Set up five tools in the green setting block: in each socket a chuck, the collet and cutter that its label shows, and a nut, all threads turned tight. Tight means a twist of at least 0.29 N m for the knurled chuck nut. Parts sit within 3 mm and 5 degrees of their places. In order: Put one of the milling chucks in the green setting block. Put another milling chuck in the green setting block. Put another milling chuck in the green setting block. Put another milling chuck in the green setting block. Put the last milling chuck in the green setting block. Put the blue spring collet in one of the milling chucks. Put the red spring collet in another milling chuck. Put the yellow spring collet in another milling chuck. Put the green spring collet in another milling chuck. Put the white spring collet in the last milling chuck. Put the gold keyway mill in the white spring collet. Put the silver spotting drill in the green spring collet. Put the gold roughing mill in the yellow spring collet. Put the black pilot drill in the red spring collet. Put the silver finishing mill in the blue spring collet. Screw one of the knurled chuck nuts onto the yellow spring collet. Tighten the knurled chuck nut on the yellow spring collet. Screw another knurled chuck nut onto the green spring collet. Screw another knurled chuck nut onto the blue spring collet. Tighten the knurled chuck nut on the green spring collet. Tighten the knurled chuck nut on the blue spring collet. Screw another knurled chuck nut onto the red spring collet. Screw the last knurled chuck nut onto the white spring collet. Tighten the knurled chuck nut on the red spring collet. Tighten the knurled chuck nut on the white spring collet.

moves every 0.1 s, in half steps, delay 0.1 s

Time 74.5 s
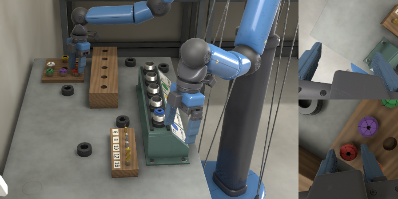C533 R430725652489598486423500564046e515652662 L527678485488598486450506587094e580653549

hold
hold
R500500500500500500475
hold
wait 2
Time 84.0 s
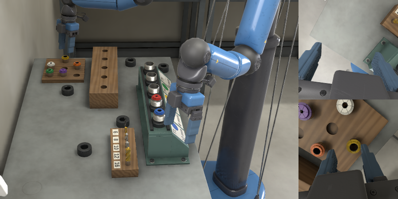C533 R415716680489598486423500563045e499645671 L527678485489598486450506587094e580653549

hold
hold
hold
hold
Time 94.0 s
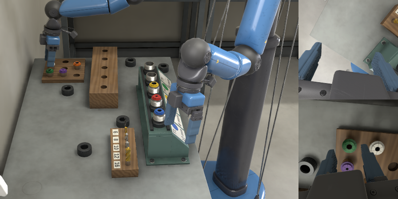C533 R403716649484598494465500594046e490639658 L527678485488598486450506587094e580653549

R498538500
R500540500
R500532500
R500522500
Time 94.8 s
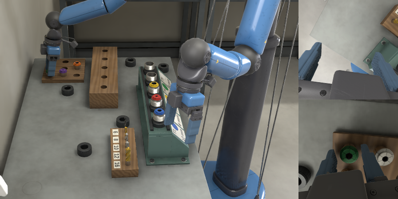C533 R402727649484598494465500594046e484635658 L527678485488598486450506587094e580653549

hold
hold
hold
hold
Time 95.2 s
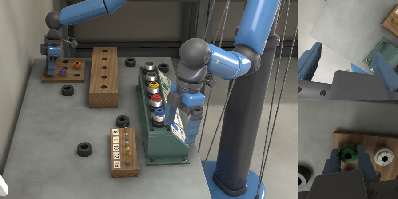C533 R402727649484598494465500594032e484635658 L527678485489598486450506587094e580653549

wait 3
R500476500
R504452498
R523440490
R543436481
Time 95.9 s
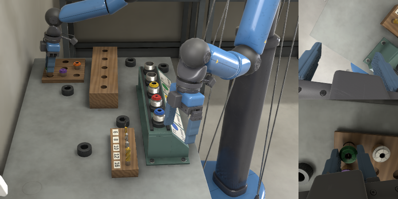C533 R403722649484598494465500594032e488638658 L527678485489598486450506587094e580653549

R564440472
R579450464
R589462458
R591468458
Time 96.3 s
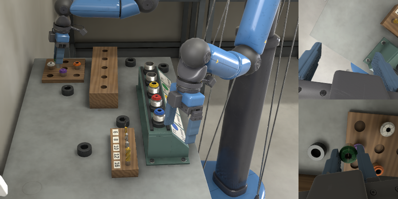C533 R416709643483598494465499594032e505648657 L527678485489598486450506587094e580653549

R591472458
R591472458
R591472458
R591472458
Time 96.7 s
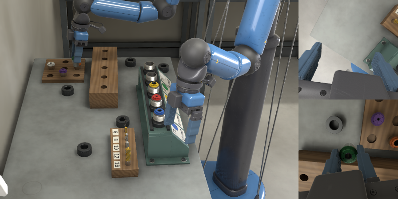C533 R436702633483598494465499594032e523654657 L527678485489598486450506587094e580653549

R591472456
R591470456
R591470456
R591472458
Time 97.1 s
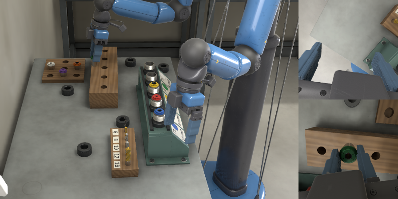C533 R456695624483598495465499594032e537656659 L527678485489598486450506587094e580653549

R591472458
R591472456
R591472456
R591472456
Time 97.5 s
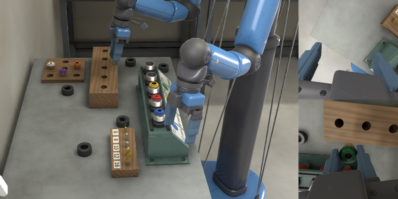C533 R476689615483598495465499594032e546656665 L527678485489598486450506587094e580653549

R591474456
R591476456
R587488458
R581502462
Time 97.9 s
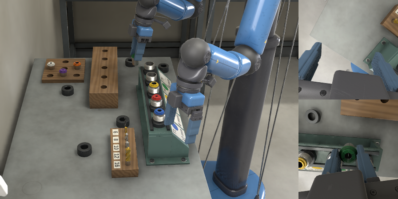C533 R497683606483598495465499594032e548656670 L527678485489598486450506587094e580653549

R556518472
R529528484
R512522495
R502508498
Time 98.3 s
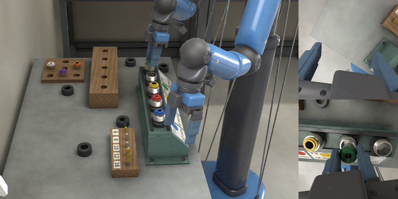C533 R509686600483598495465499594032e547656672 L527678485488598486450506587094e580653549

R500502500
hold
hold
R500510498
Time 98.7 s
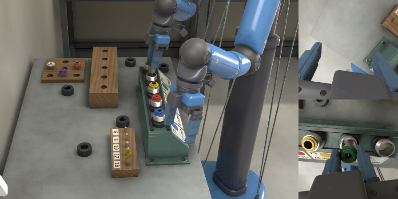C533 R509688599484598494465500594032e547655673 L527678485489598486450506587094e580653549

R498524500
R498530500
R500530500
R500526500
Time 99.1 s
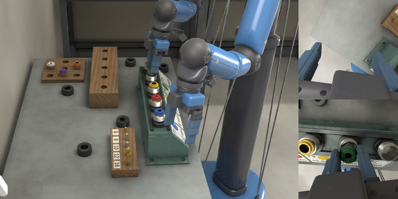C533 R509693599484598494465500594032e548655674 L527678485488598486450506587094e580653549

R500520500498500500511
R502510500
hold
hold
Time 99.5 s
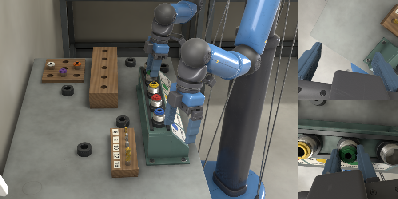C533 R509696599484598494465500594032e548655675 L527678485488598486450506587094e580653549

hold
hold
hold
hold
R498478502
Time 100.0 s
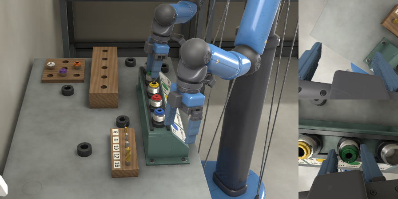C533 R509697599484598494465500594043e548655676 L527678485489598486450506587094e580653549

R492460505
R471468518
R448484532
R427500545
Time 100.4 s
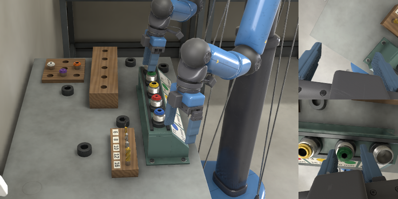C533 R505691602484598493465501594043e549655674 L527678485488598486450506587094e580653549

R414512552500500502500
R412518554500500504500
R412520554500500504503
R410520554
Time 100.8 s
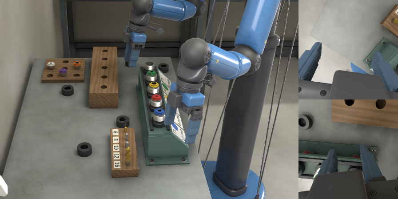C533 R486693613483598493465501594043e552655672 L527678485488598486450506587094e580653549

R410520552502500504500
R410520554502500504500
R408520554500500504500
R408518554
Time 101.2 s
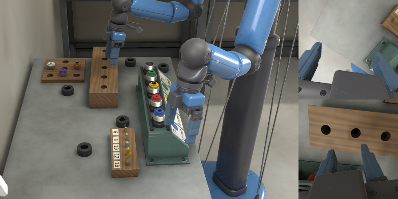C533 R466698625482598492465501594046e548656665 L527678485488598486450506587094e580653549

R410518554500500504500
R410520554
R410520554500500504500
R410518552
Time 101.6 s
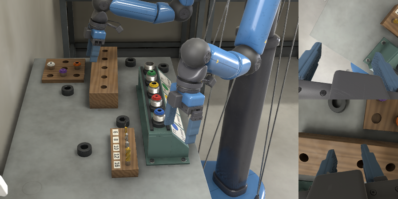C533 R446702637480598492465501594046e537656661 L527678485488598486450506587094e580653549

R410518552502502504500
R408518554
R408520554500500502500
R410518554
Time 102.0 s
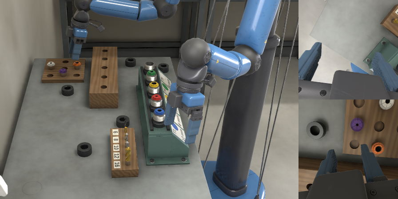C533 R426707649478597492465500594046e521654660 L527678485488598486450506587094e580653549

R412518552500500504500
R414522550
R422526547
R446526532500500502500
